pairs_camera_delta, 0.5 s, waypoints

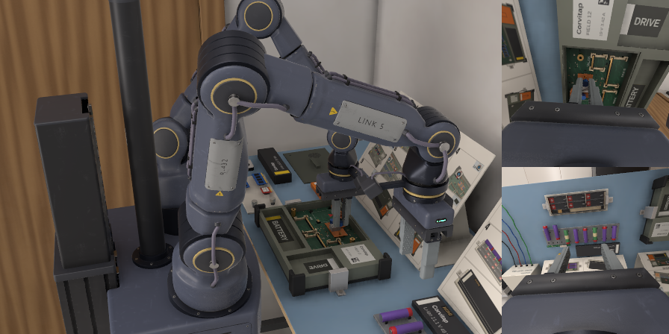R 271 150 1025, 3 89 45, -25 -43 87, 60. L 211 125 1467, 2 89 45, -97 13 -21, 11. Base. Camera 845, -3 -89 -45

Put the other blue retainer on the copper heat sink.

R: position x=+0 y=+0 z=+0 | L: position x=+0 y=+9 z=+5 rotation rx=-0.1 ry=+0.1 rz=-0.2 grip=-11 | base forward=+0 left=+0 turn_left=+0.0
